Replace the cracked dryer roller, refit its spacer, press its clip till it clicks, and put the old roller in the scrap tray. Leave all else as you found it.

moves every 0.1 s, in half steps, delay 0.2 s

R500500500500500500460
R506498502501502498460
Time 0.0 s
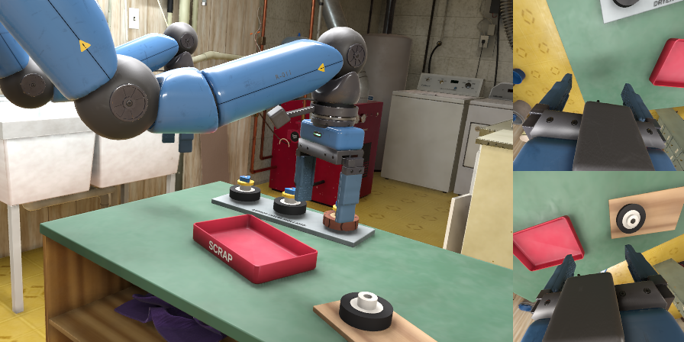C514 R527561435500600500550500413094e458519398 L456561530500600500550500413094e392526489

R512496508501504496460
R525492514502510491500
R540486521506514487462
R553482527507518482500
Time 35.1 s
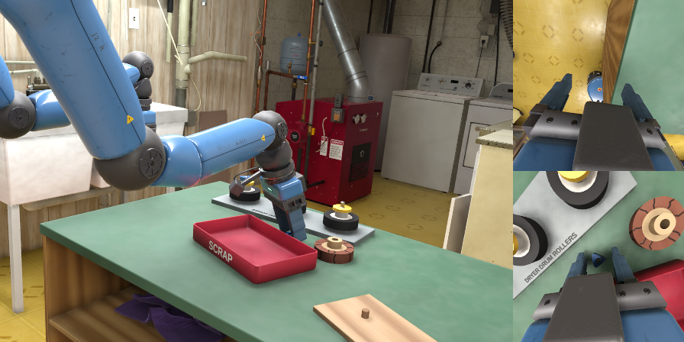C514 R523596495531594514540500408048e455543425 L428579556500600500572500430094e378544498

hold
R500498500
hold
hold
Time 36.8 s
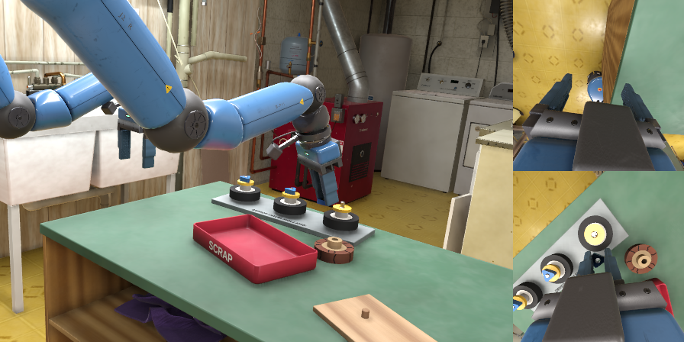C514 R543577504531594513540500408023e469531436 L428579556500600500572500430094e378544498

R525502511
R509508505
hold
hold
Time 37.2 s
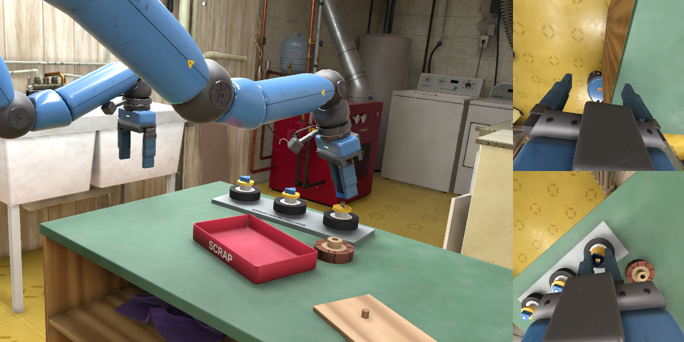C514 R551575508531594513540500408023e477520442 L428579556500600500572500430094e378544498

hold
R500502500
R500506500
R500508500
R500510500
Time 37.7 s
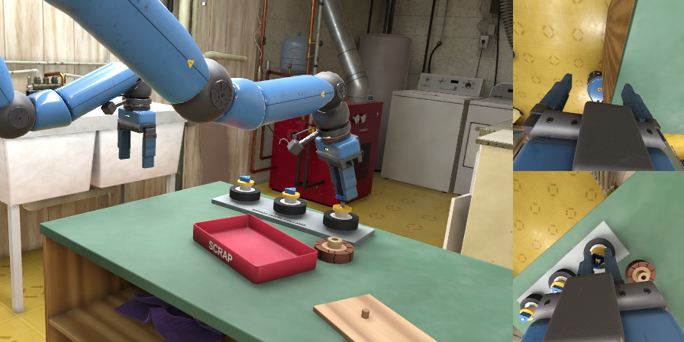C514 R551576508531594514540500408023e477520442 L428579556500600500572500430094e378544498

R500510500
R498510499
R498510499
R498510499
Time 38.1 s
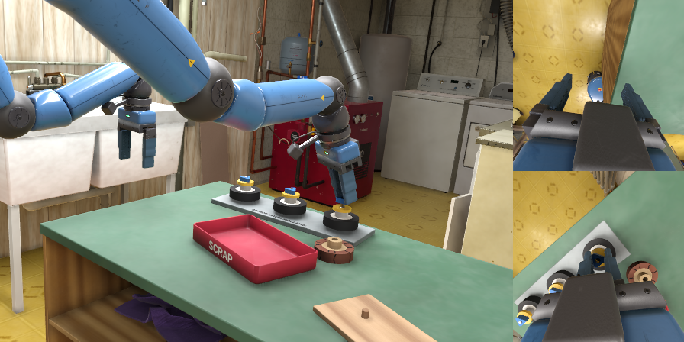C514 R551578508531594514540500408023e477519442 L428579556500600500572500430094e378544498

R500510500
R498510499
R498514499
R498520499
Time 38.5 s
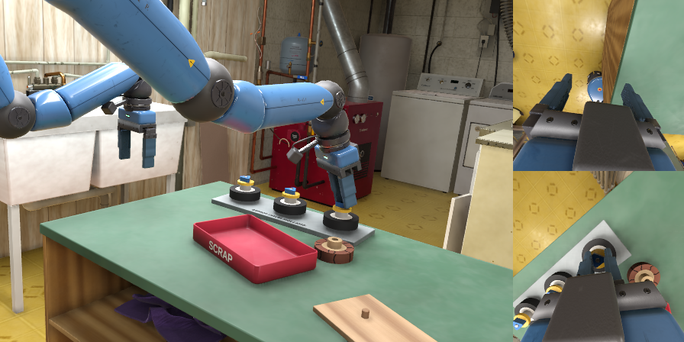C514 R551580508531594514540500408023e477519443 L428578556500600500572500430094e378544498

R498524499
R498530499
R498534499
R498538499
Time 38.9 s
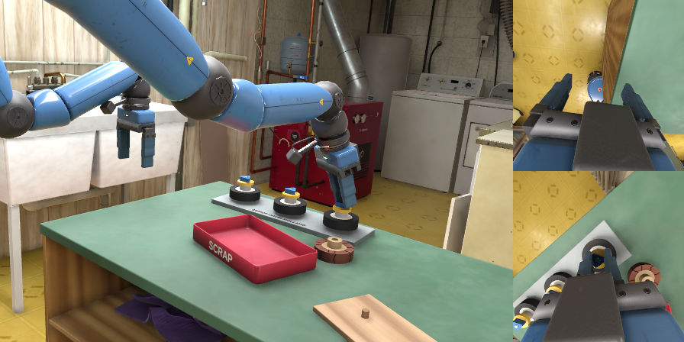C514 R551580508532594514540500408023e478519443 L427578555500600500572500430094e378544498

R498542499
R498548499
R506508505499500502500
hold
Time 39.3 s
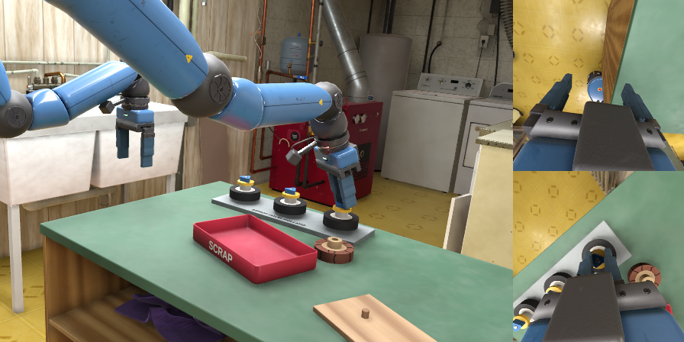C514 R551581508533593515540500408023e478518443 L427578555500600500572500430094e378544498

hold
hold
hold
hold
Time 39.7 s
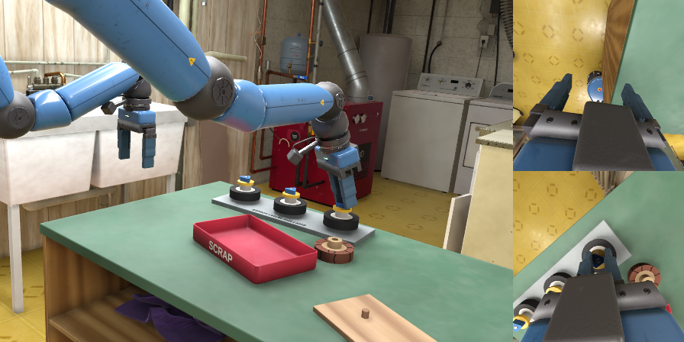C514 R552581508532594514540500408023e478519443 L428578556500600500572500430094e378544498

R505504504500500500515
R505500504
L502502501
hold
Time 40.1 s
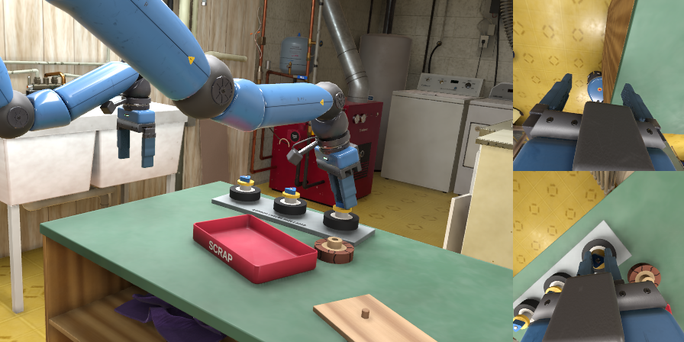C514 R552581508532594514540500408023e478519443 L428578555500600500572500430094e378544498

hold
hold
hold
hold
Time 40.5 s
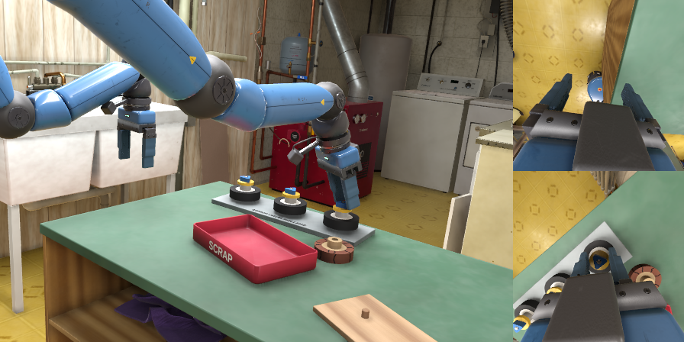C514 R552581509532594514540500408038e478518443 L428579556500600500572500430094e378544498

hold
hold
hold
R500500497
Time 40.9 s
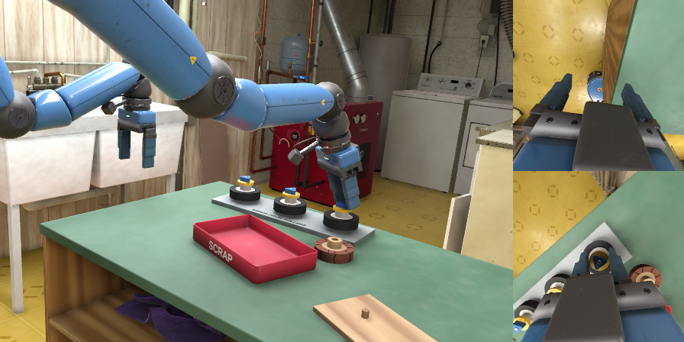C514 R552581509532594514540500408038e478518443 L428579556500600500572500430094e378544498

hold
hold
hold
R500486500
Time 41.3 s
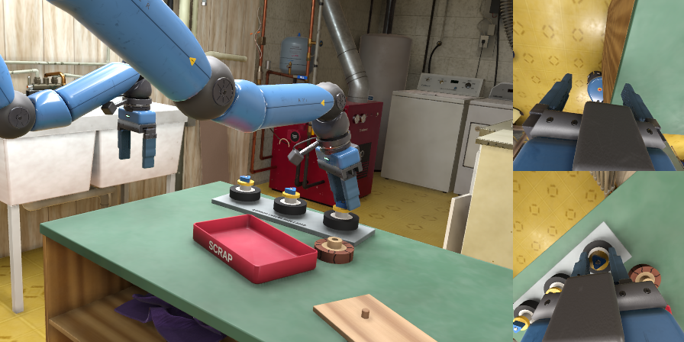C514 R552581508532594514540500408038e478519443 L428579556500600500572500430094e378544498

R498474499500500500540
R495466490500500500540
R491464479500500500540
R482478456500500500540
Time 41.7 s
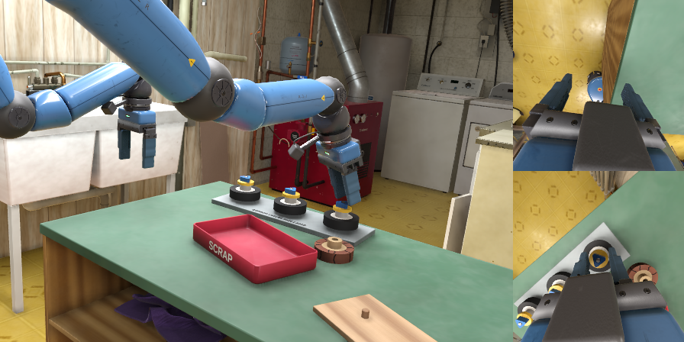C514 R552577508532594514540500408038e477519443 L428579556500600500572500430094e378544498

R472498431500500500538
R465514418
R464522412
R465526415
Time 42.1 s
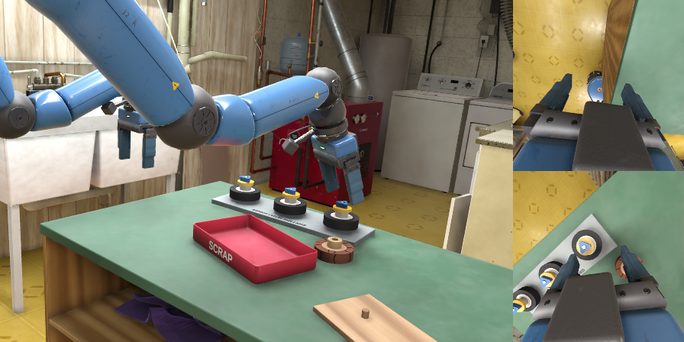C514 R547574497533593514540500408087e472529435 L428579556500600500572500430094e378544498

R468526420
R474530438
R482530459
R491524479
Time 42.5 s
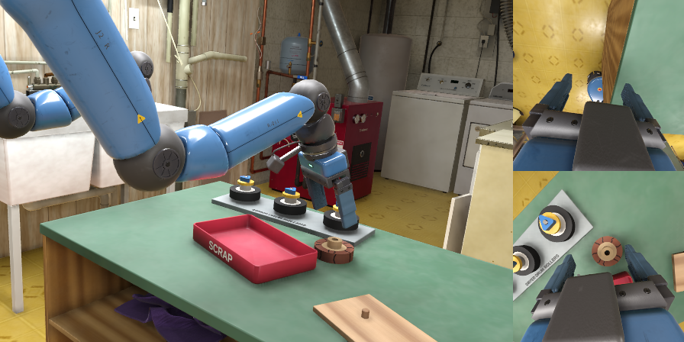C514 R540579479533593514540500408094e463542421 L428579556500600500572500430094e378544498

R498516493
R500508500
hold
hold
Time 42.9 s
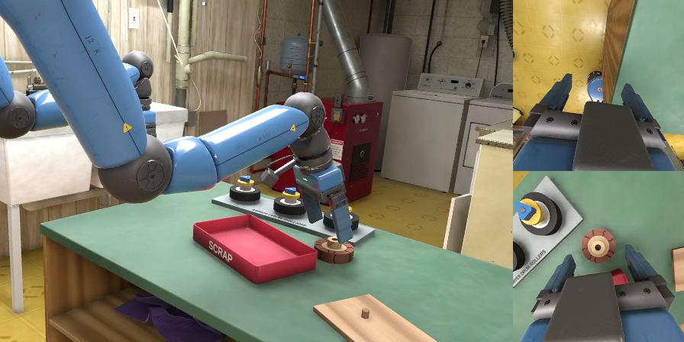C514 R538584475532594514540500408094e459545417 L428579556500600500572500430094e378544498

hold
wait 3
R502500501
hold
R500498500
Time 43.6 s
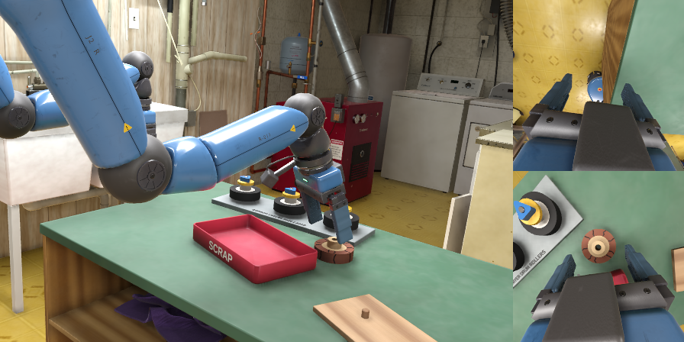C514 R538584475532594514540500408094e459545417 L428579556500600500572500430094e378544498

hold
R500500500
R504510501
R507524504
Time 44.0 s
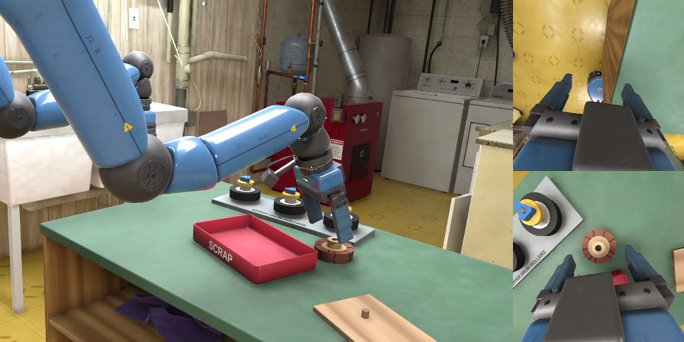C514 R538584475532594514540500408094e459545417 L428579556500600500572500430094e378544498

R513538506502500501500
R516544506500500503500
R512536505
R506524502
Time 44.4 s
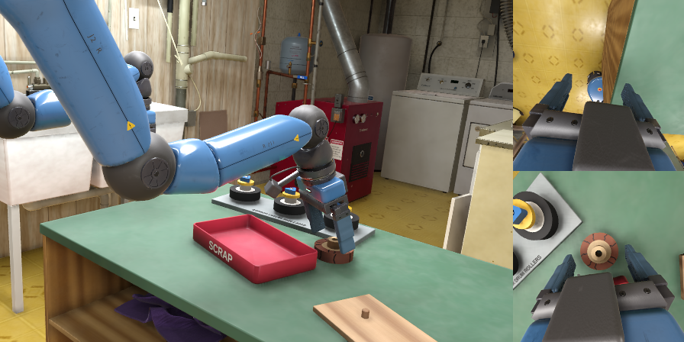C514 R541590476532594514540501408094e460544418 L428579556500600500572500430094e378544498

R502512501
hold
hold
R500498500500500500467
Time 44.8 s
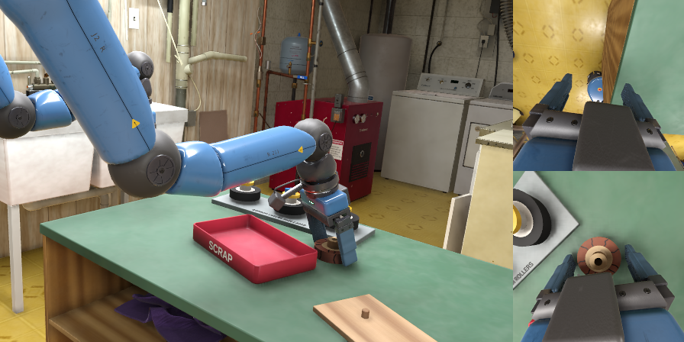C514 R542595477531594514540500408094e461543418 L428579556500600500572500430094e378544498

hold
hold
hold
hold
hold
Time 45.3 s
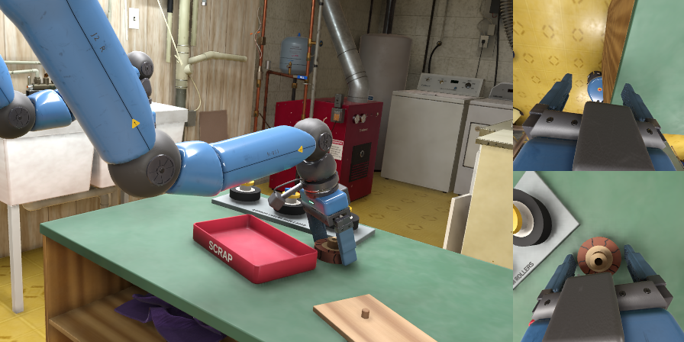C514 R542595477531594514540500408084e462543418 L428579556500600500572500430094e378544498

hold
hold
R500484500
R496468499
R479456498
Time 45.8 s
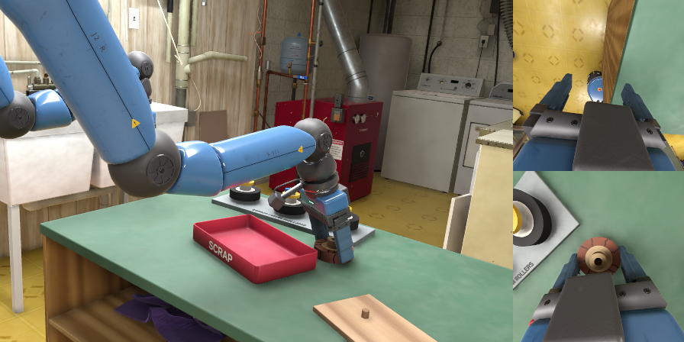C514 R542595477531594514540500408073e462543418 L428579556500600500572500430094e378544498

R457452495500502500500
R431458491
R407470489500504500500
R394478489
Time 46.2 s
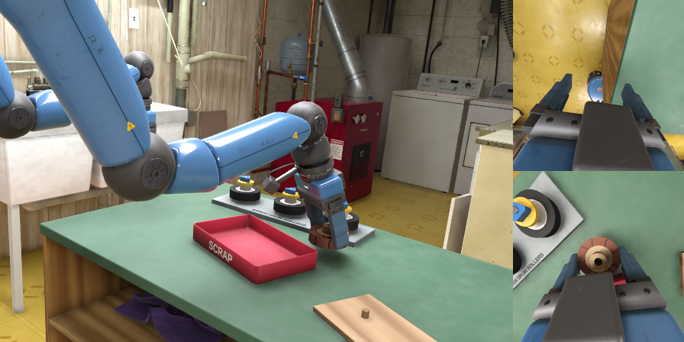C514 R538587476531594514540500408073e459545417 L428579556500600500572500430094e378544498

R394482489500504500500
R400488488499504502500
R414496490499504502500
R441510492
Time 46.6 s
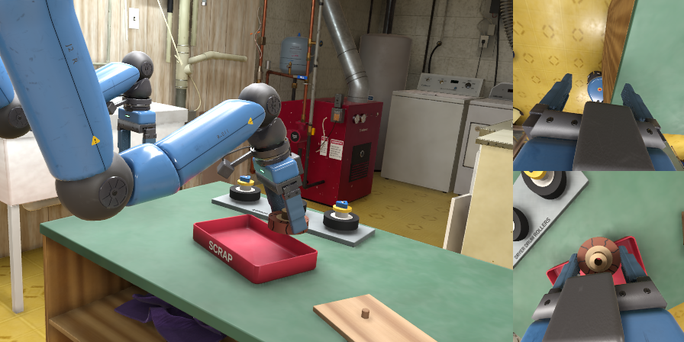C514 R516581474532594514537501407073e445550410 L428579556500600500572500430094e378544498

R470520495
R488514498
R497506500
R499500502
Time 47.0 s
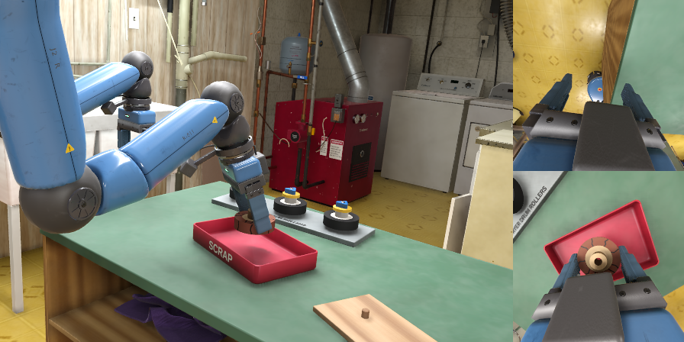C514 R503582472532594512536500407073e438553405 L428579556500600500572500430094e378544498

hold
hold
hold
R500512500
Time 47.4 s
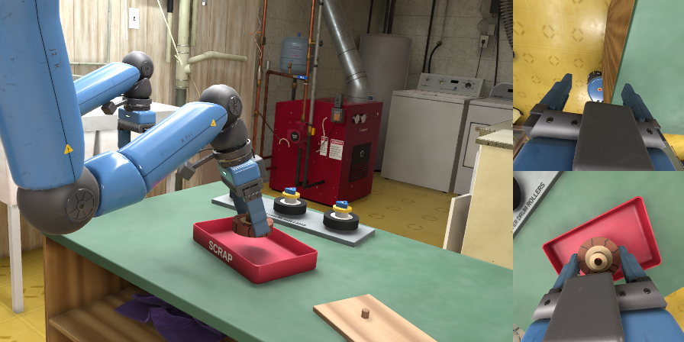C514 R502583473532594512536500407073e437553404 L428579556500600500572500430094e378544498

R500526500
R500538500
R500542500
R498534499
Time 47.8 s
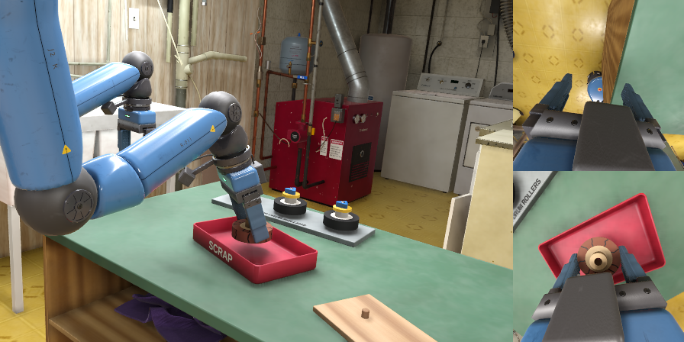C514 R502587473532594512536500407073e437553404 L428579556500600500572500430094e378544498

R498522499500500500515
R498510499
R500502500
hold
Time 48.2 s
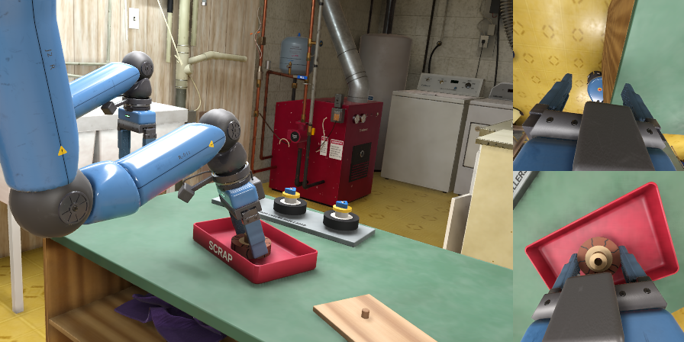C514 R502594473532594512536500407073e436553403 L428579556500600500572500430094e378544498

hold
hold
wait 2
R500484500
R498466499
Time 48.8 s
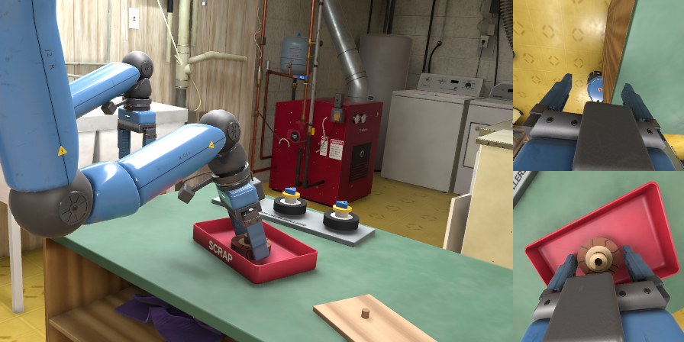C514 R502594473532594512536500407088e436553403 L428579556500600500572500430094e378544498

R492442491
R481424479
R466418460
R455424448
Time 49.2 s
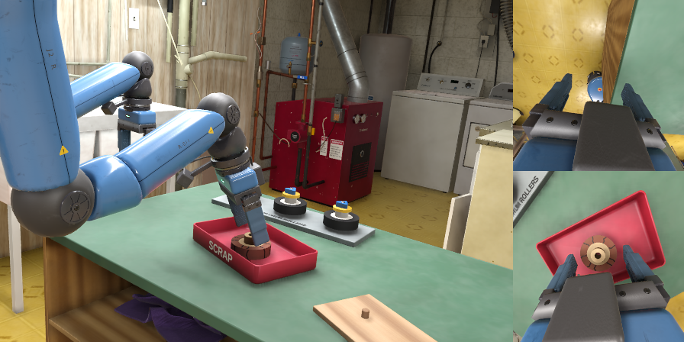C514 R501585471532594512536500407088e436553403 L428579556500600500572500430094e378544498

R455436448
R459454455
R472482468
R486504483
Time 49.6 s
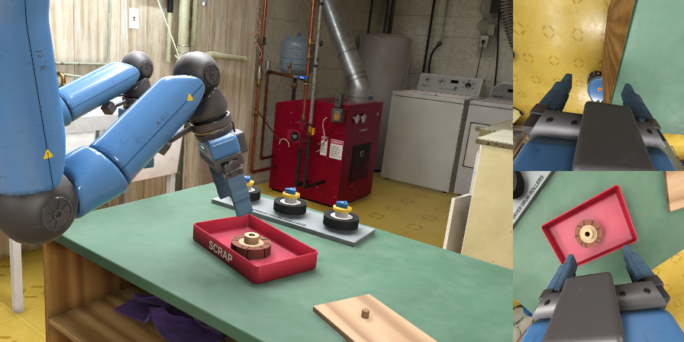C514 R491568460532594513536500407088e432554397 L428579556500600500572500430094e378544498

R495510493
R498504499
hold
hold
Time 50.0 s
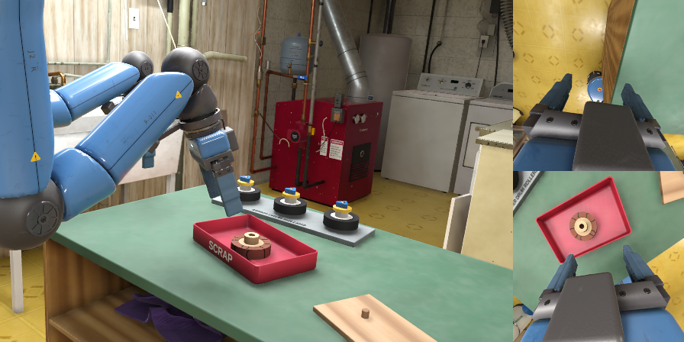C514 R489569458532594512536500407088e430554394 L428579556500600500572500430094e378544498

hold
hold
hold
hold
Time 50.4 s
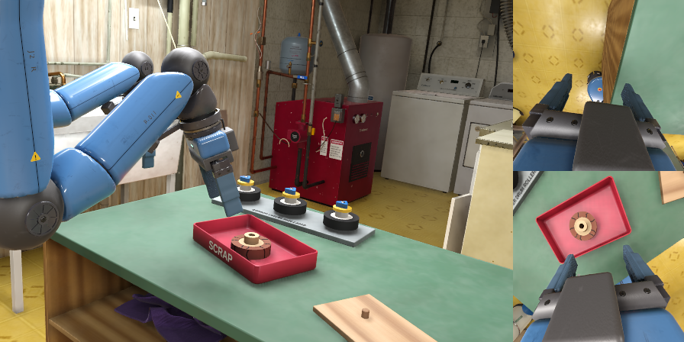C514 R489569458532594512536500407088e430554394 L428579556500600500572500430094e378544498

hold
hold
hold
hold
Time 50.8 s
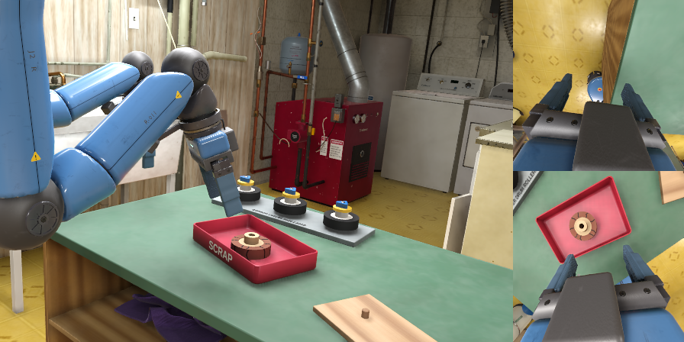C514 R489569458532594512536500407088e430554394 L428579556500600500572500430094e378544498

done
